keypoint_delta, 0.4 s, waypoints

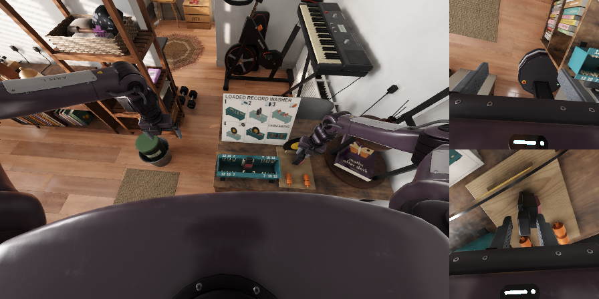R 425 740 350, 0 100 0, 89 0 -46, 37. L -255 555 345, 0 100 0, 100 0 5, 110. Base. Camera 1607, 0 89 45, 100 0 0

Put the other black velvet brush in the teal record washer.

R500502500533500483467500517 L500500500499500500499500500 B500500500
